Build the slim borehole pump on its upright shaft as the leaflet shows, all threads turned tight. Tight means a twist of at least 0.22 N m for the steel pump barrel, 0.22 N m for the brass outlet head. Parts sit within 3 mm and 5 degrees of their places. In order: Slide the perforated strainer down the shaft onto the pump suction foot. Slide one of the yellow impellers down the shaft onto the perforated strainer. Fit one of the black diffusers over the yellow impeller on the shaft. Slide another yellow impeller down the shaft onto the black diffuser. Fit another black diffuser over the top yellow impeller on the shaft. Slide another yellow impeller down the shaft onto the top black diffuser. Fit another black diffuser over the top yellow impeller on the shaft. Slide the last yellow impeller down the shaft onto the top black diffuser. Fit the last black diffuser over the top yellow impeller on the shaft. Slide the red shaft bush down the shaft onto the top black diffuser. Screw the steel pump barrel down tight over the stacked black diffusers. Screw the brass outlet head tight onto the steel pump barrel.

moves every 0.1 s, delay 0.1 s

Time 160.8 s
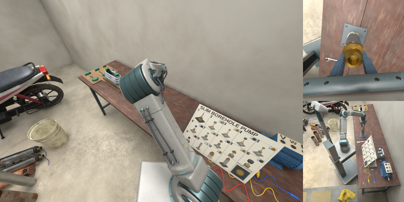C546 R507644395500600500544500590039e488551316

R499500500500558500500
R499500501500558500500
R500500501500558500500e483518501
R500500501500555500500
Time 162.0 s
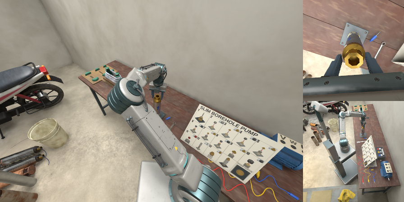C546 R507644395500600500597500476055e477562316

R500500500500496500500
R500500500500476500500
R500500500500455500500
R501499500500444500500e514485499
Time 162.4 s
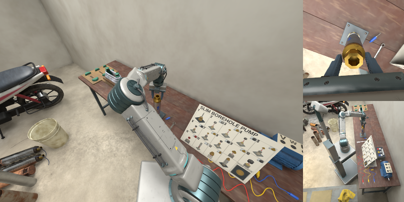C546 R507645395500600500599500489055e478561316

R501499500500442500500
R500500500500441500500
R501500500500441500500
R501500499500441501500e517487501
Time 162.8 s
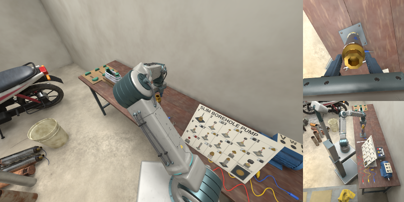C546 R507644395500600500569500572055e486553316

R500500499500442501500
R500500500500442500500
R500499500500441500500
R500499500500441500500
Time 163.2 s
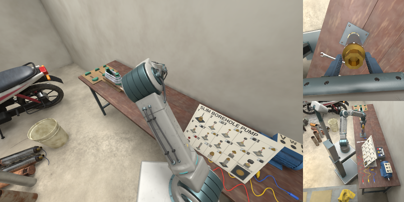C546 R507644395500600500493500600055e494548316

R500500500500442500500
R500500500500442500500e517493502
R500500500500441500500
R501500500500441500500
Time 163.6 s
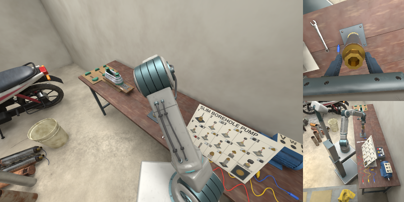C546 R507644395500600500428500569055e500545317

R501500500500442500500
R501500500500442500500
R500500500499441500500e515496503
R500499500499441500500
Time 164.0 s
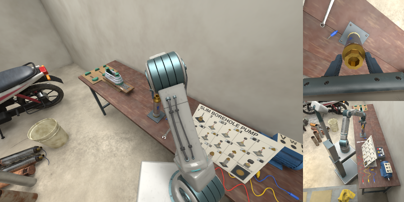C546 R507644395500600500400500493055e507542318

R500500500500441500500
R500500500500442501500
R500500499500442500500
R500500500500441500500e513498503
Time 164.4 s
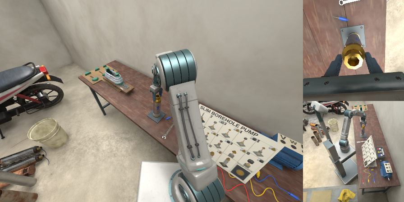C546 R507644395500600500439500421055e514541319

R500500500500441500500
R500500500500442500500
R500500500500442500500
R500500500500441500500
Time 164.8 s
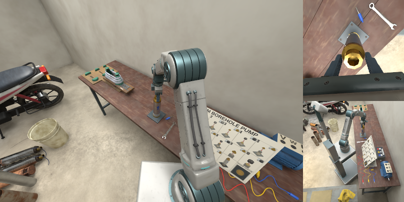C546 R507644395500600500518500402055e520540320

R500500500500441500500
R500500500499441500500
R500500500499445500500e512501503
R500500500500465501500
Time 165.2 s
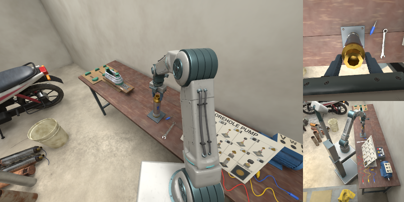C546 R507644395500600500585500448055e527540322

R500500499500486501500
R501500499500498500500
hold
R500500500500501500460
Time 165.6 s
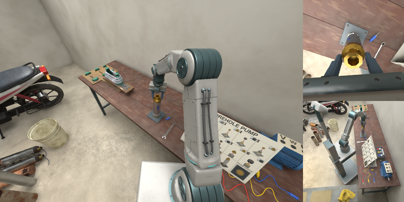C546 R507644395500600500597500477055e529540323

R500500500500500500460
R500500500500500500460
R500502500500500500462
R500502500500504500500
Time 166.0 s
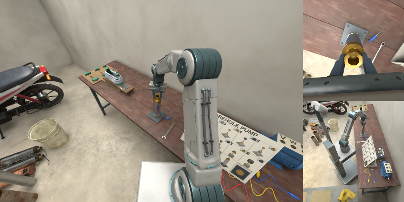C546 R507644395500600500597500477039e529540323

R500502500500523500500
R500502500500545500500
R500502500500557500500
R500502500500559500500
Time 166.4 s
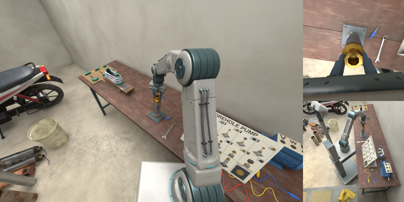C546 R507644395500600500586500448039e527540322

R501501500500560500500
R501501500500560500500e481501497
R501501500500560500500
R501501499500559500500
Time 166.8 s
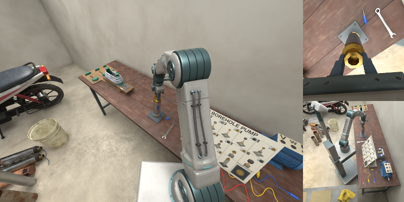C546 R507644395500600500519500402039e521540320

R501501499500559500500
R501501499500559500500
R501501499500559500500
R501501499500559500500e480505497
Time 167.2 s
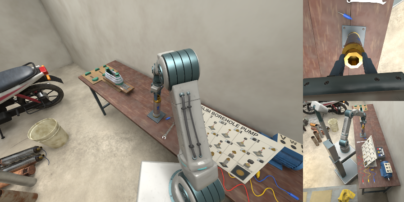C546 R507644395500600500439500421039e514541319

R501501499500559500500
R500501499499559500500
R500501499499559500500
R500501499499559500500
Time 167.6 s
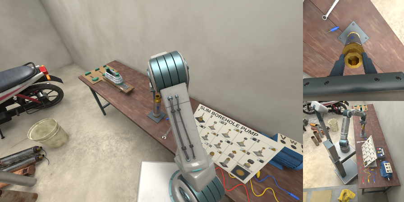C546 R507644395500600500400500492039e507542318

R500501499499559500500
R500500499500559500500e479508498
R500500499500558500500
R500500499500558500500
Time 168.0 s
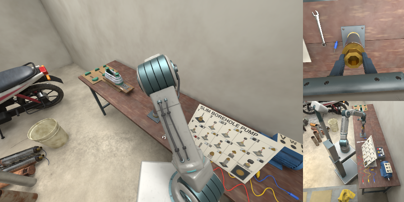C546 R507644395500600500428500569039e500545317

R500500499500559500500
R500500499500559500500
R500500499500559500500e479514499
R500500500500559500500
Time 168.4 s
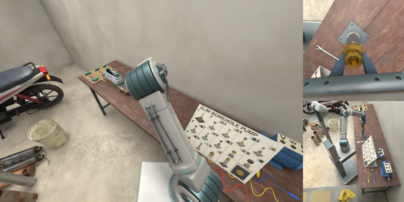C546 R507644395500600500503500600039e492549316

R500500500500559500500
R500500500500558500500
R500500500500558500500
R500500500500559500500e482518500
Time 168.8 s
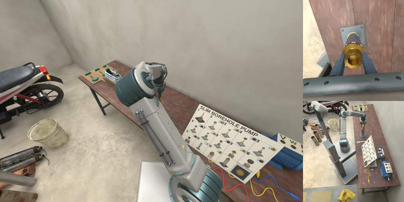C546 R507644395500600500576500565039e484555316

R500499500500559500500
R500499501500555500500
R500499501500535500500
R500499501500514500500
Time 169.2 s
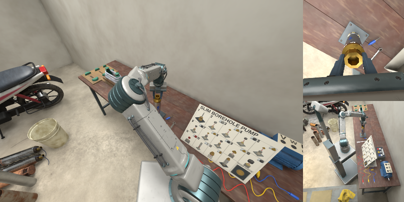C546 R507644395500600500599500489039e478561316

hold
hold
R500499500500500500516
hold
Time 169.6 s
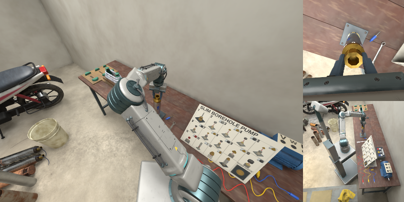C546 R507644395500600500597500476039e477562316

hold
hold
R500500500500495500500
R500500500500476500500
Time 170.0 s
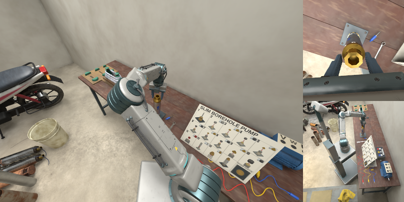C546 R507644395500600500597500476055e477562316

R501500500500456500500e510489501
R501500500500445500500
R501501500500442500500
R500500500500441500500
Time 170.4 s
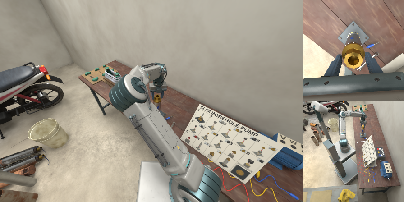C546 R507644395500600500596500527055e480558316

R501499500500442500500e517486501
R500499500500442500500
R500500499500442500500
R500500500500441500500
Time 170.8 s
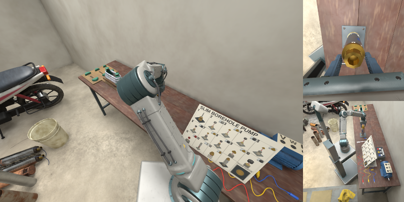C546 R507644395500600500545500589055e488552316

R500500500500442500500
R500500500500442500500e517491502
R500500500500442500500
R500500500499442500500
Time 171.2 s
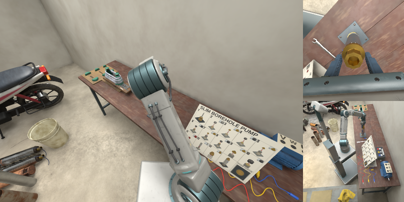C546 R507644395500600500464500593055e496547316

R500500500500442500500
R501500500500442500500
R501500499500442500500e516494502
R500499500500442500500
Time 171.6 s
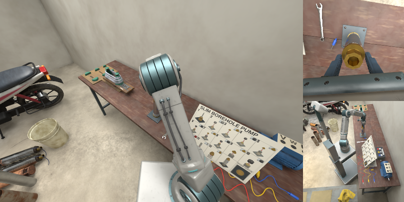C546 R507644395500600500407500536055e503544317

R500500500499441500500
R500499500500441500500
R500500500500442500500
R500500499500442500500e514497503
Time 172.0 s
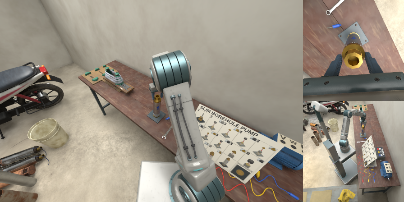C546 R507644395500600500411500455055e510542319

R500500500500442500500
R500500500500442500500
R501500500499442500500
R501500500499442500500
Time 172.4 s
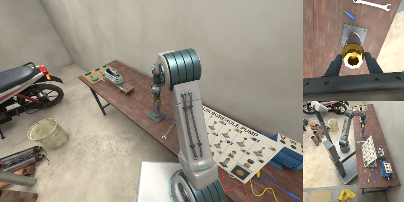C546 R507644395500600500473500404055e517540320

R500500500500442500500
R500500499500442501500e513499502
R500500499500442501500
R500500500500442500500
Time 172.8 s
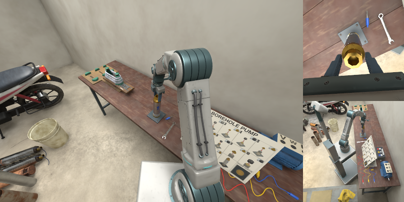C546 R507644395500600500553500415055e523540321

R500500501500442500500
R500500500500442500500
R500501500500444500500
R500501499500454500500e521504505
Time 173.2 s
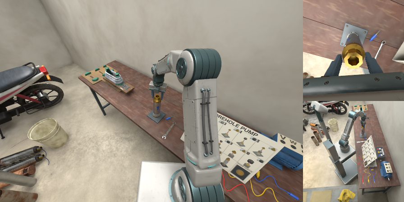C546 R507644395500600500598500482055e530540323

R500501499499465500500e530507508
R501501499499471500500e544513513
R500500500499473501500e555521518
R500499501500482501500e543518513
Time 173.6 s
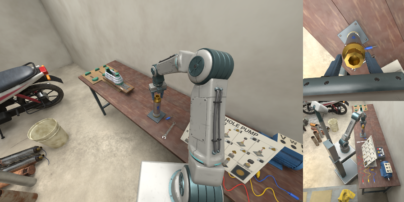C546 R507644395501600500593499537055e542543326

R500498502501492501500
hold
hold
R499500500500500500460
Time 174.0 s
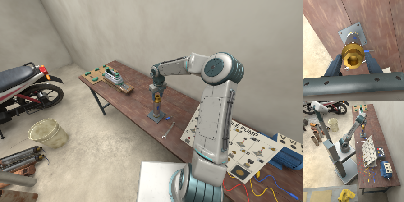C546 R507644395500600500585500552055e553548330

R500500500500500500460
R499500499500500500460
R500501499500500500490
R500501499500502500490
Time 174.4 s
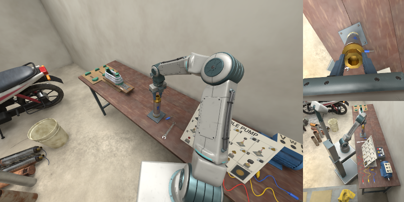C546 R507644395500600500585500552039e553548329

R500501499500519500490e503503502
R500501499500541500500
R500501499500555500500
R500501499500559500500
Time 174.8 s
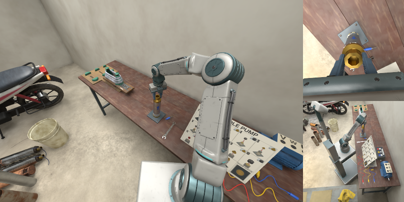C546 R507644395500600500596500528039e552548329

R500501499500560500500
R500500499500560499500
R500500499500559499500
R500500499500559499500
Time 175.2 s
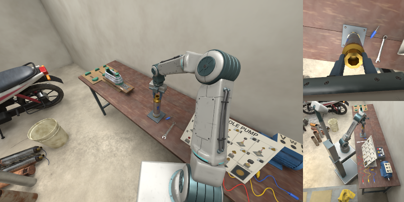C546 R507644395500600500585500447039e545544327

R500500499500559499500
R500500499500559499500
R500500499500558499500
R500500499500558499500
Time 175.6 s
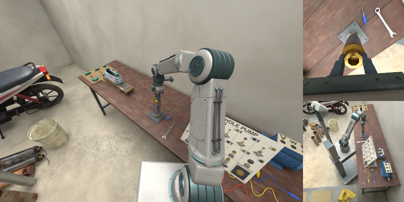C546 R507644395500600500517500401039e538542325

R500500499500559500500
R500500499500559500500
R500500499500559500500
R500500499500559500500
